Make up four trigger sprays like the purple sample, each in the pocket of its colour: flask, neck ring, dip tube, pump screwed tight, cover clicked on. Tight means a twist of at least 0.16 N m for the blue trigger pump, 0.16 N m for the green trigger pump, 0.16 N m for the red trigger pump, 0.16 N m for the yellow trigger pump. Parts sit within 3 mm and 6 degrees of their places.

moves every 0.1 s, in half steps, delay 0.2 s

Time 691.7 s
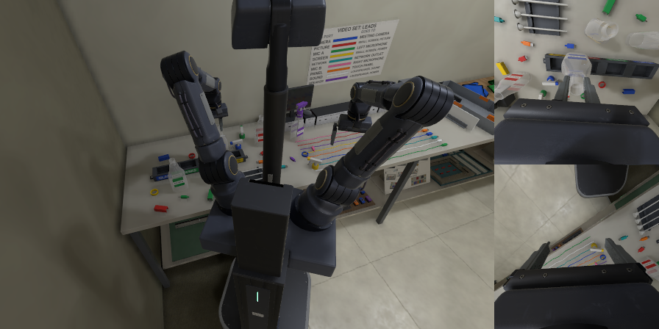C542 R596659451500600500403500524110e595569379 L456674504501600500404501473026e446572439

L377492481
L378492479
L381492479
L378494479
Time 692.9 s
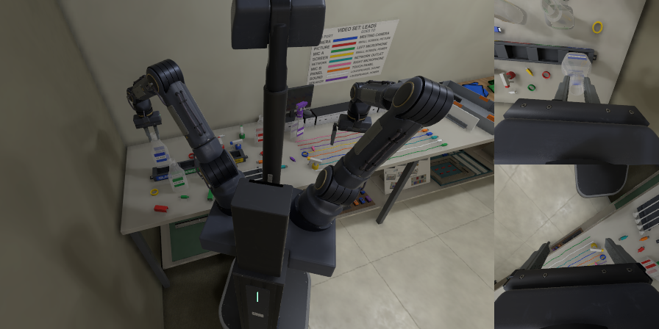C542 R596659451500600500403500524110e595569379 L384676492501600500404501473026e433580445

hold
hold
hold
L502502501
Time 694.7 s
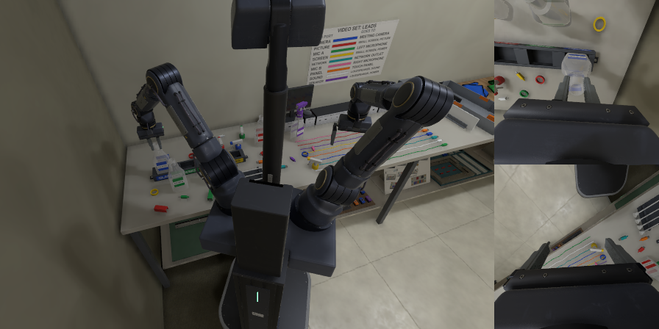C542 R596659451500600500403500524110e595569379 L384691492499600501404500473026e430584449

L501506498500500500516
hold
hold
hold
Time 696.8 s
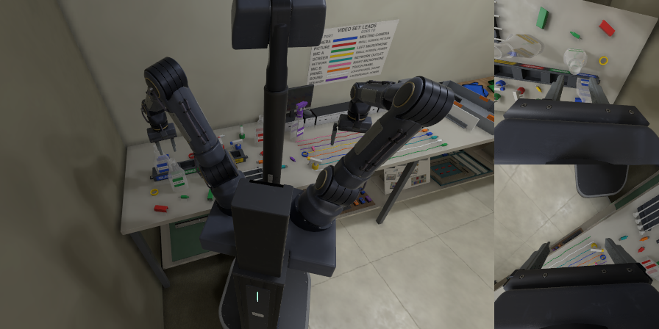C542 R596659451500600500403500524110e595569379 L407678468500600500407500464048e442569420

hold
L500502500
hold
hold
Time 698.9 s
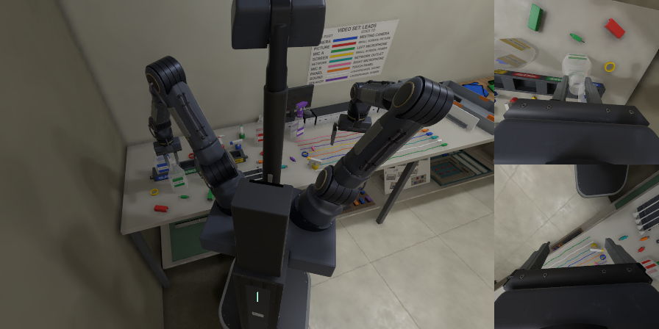C542 R596659451500600500403500524110e595569379 L408694468500600500406500466031e438573432

hold
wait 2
L498484499
L500464503
L504440517
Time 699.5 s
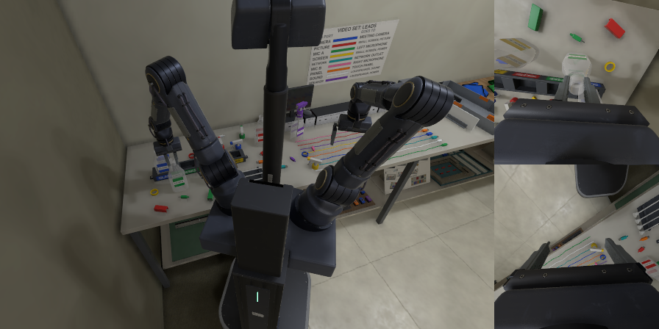C542 R596659451500600500403500524110e595569379 L408694468500600500406500466026e438573432

L509424539500502500500
L512426571500504500500
L517440597500506500500
L521462610500508500500
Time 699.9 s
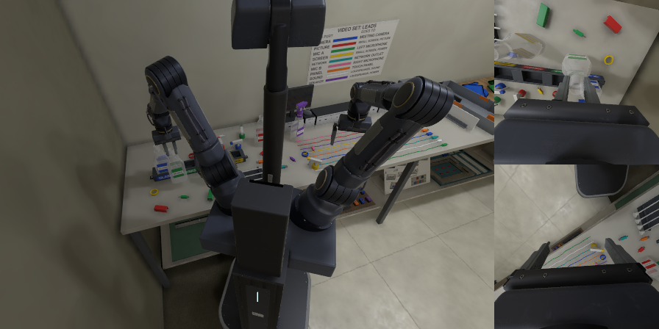C542 R596659451500600500403500524110e595569379 L409680474500600500406500467026e441570424

L521480608500508500500
L516512580
L510536553
L503538524
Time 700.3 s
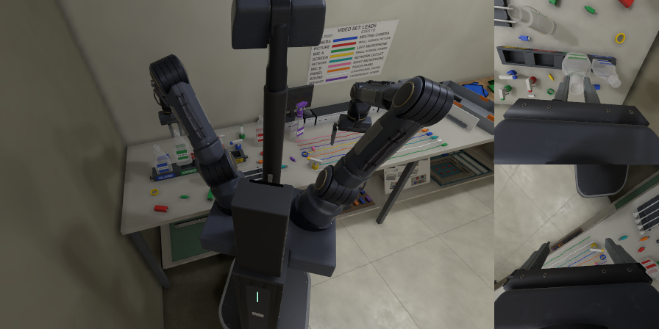C542 R596659451500600500403500524110e595569379 L413673496500600499404499472026e440572434

L500530506
L500518497
hold
hold
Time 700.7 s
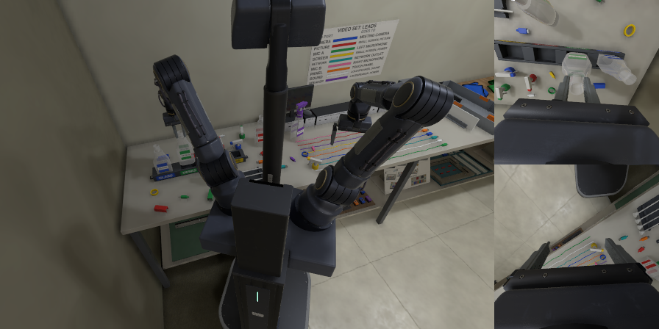C542 R596659451500600500403500524110e595569379 L414680501500600500404500472026e439576442

L501502498
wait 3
L498508499503502500500
L497516497
L497526497503502500500
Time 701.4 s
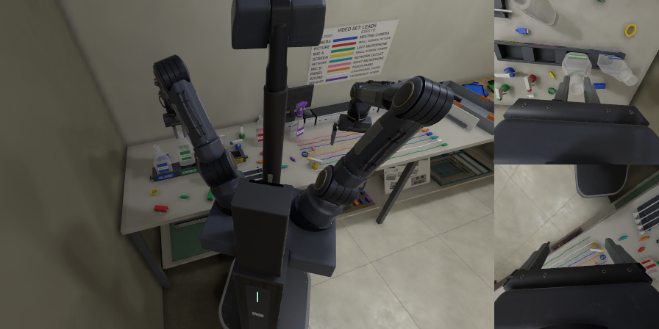C542 R596659451500600500403500524110e595569379 L414680501500600500404500472026e439576443

L498534499e490510512
L501540498e488512516
L501540498
L501532498
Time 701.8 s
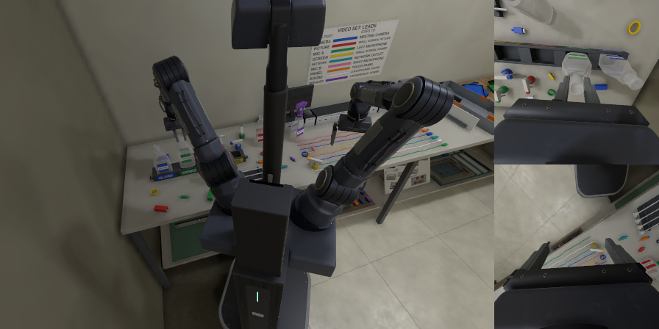C542 R596659451500600500403500524110e595569379 L413686501500600502404500473026e438577444

L501524498
L500512500500500500500
L500506500500500500516
hold
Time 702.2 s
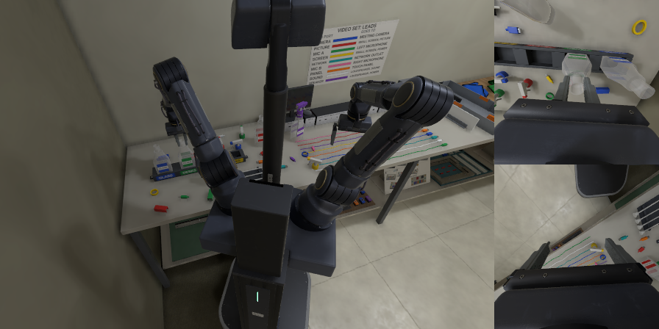C542 R596659451500600500403500524110e595569379 L414692501500600502404500473026e437579448

hold
hold
hold
hold
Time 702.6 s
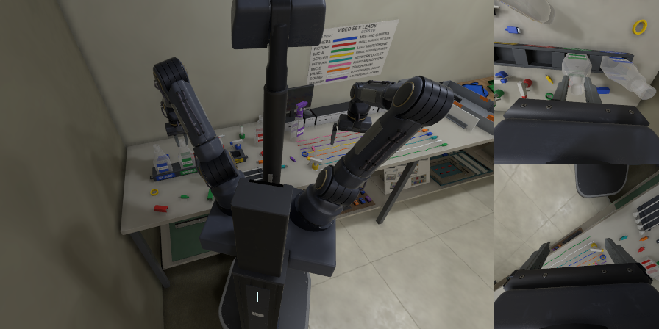C542 R596659451500600500403500524110e595569379 L414692501500600502404500473037e436580449

hold
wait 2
L500486497
L501466498500500500506
L510444504
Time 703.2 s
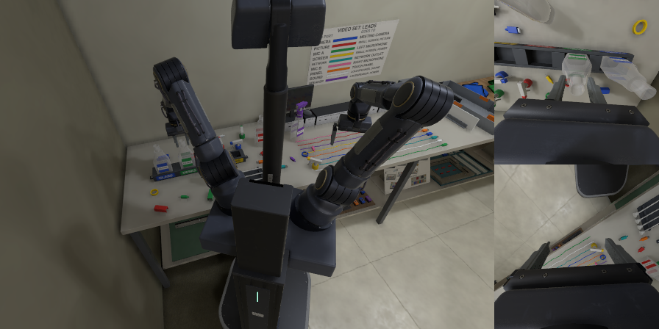C542 R596659451500600500403500524110e595569379 L414692501500600502404500473042e437580449

L524432512
L555440529
L586458545
L603476552
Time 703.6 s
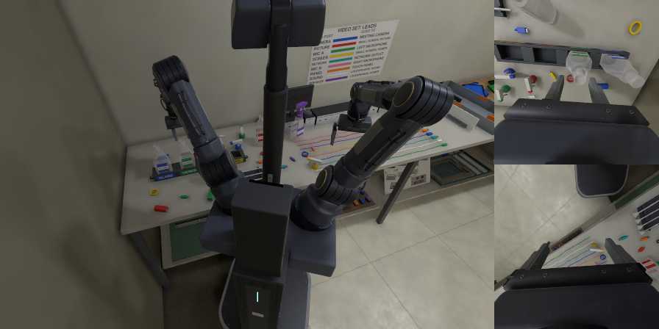C542 R596659451500600500403500524110e595569379 L416681502500600502404500473048e439576443

L610486556
L609492557
L612496557498500499500
L612496557
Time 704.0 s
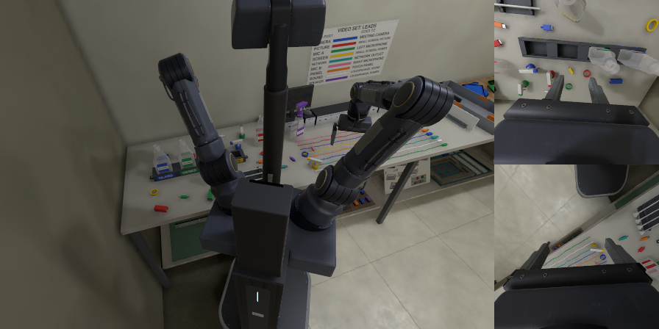C542 R596659451500600500403500524110e595569379 L436674513499600502404500473048e444575445

L613496558
L609496557
L609496557
L610494556
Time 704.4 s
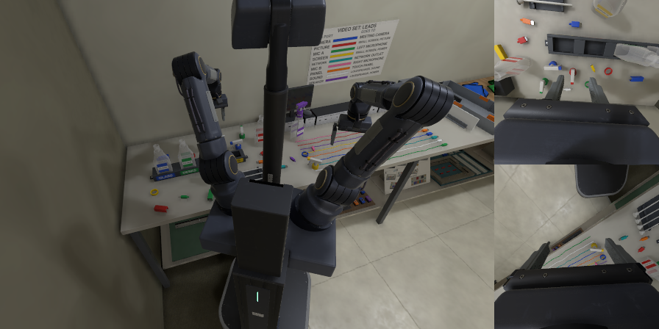C542 R596659451500600500403500524110e595569379 L461673525500600501404500473048e452578456

L609494554500500500500
L615496557
L612500557
L606508555
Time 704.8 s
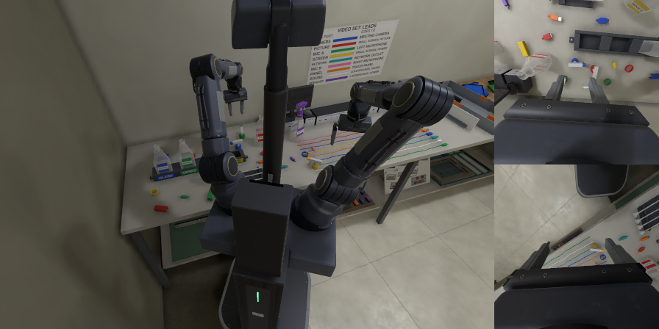C542 R596659451500600500403500524110e595569379 L484672538500600500404500473048e464585468

L600518552
L575536538
L546548524
L522546511501500498500
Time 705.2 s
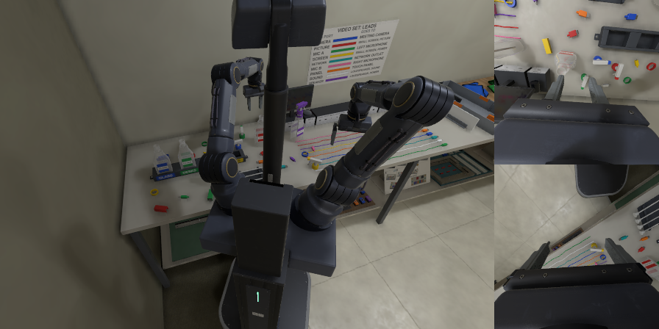C542 R596659451500600500403500524110e595569379 L508673550499600500404499473048e479597479

L506532502
L498516499
hold
hold
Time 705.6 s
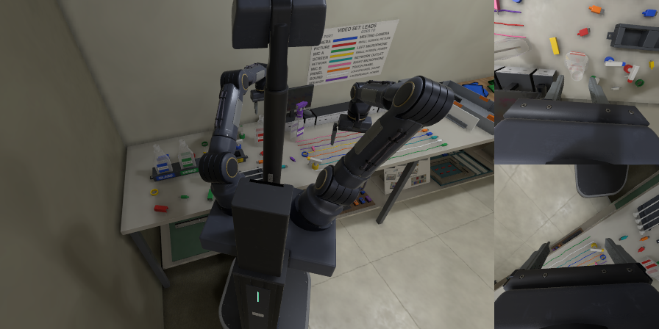C542 R596659451500600500403500524110e595569379 L514682553500600500404500473048e484604483

hold
hold
hold
L497500497
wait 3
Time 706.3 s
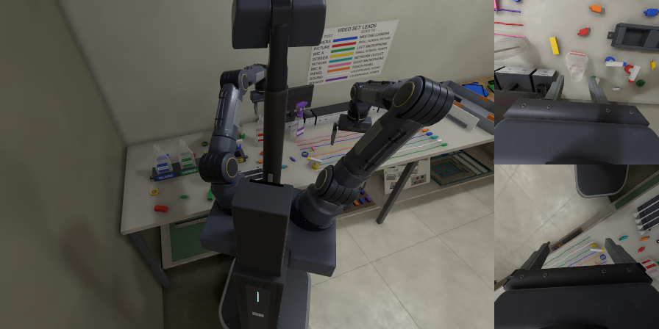C542 R596659451500600500403500524110e595569379 L514682553500600500404500473048e484604483

L498516499500506500500
L498532499498512499500
L498546499
L500552497500504500483
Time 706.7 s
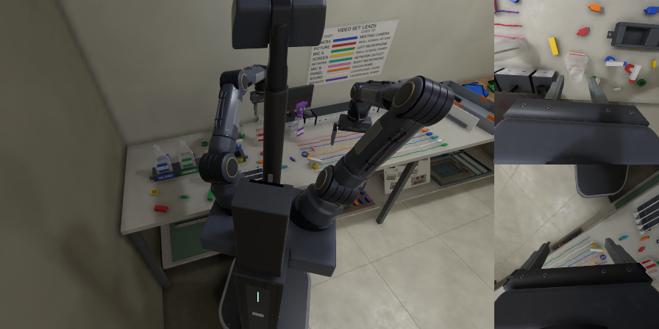C542 R596659451500600500403500524110e595569379 L514684553500600500403500476048e484604483

L500542497
L498524499
hold
hold
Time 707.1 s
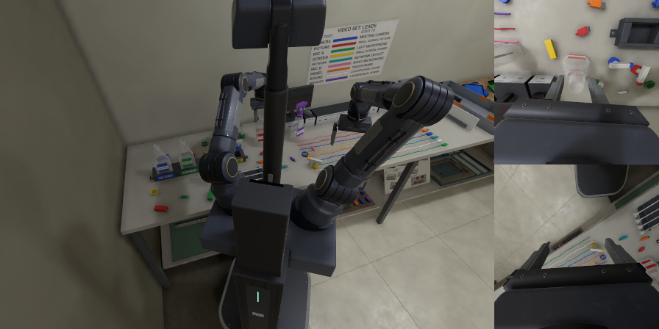C542 R596659451500600500403500524110e595569379 L514693553500600500402500479048e484608486

L500500497500500500479
hold
hold
hold
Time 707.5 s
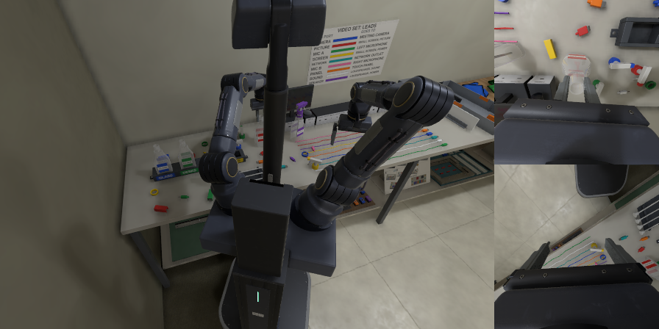C542 R596659451500600500403500524110e595569379 L514694553500600500402500479026e484609486

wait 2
L498484499
L497466497
L489440491
L476422482
L451422468500498500500
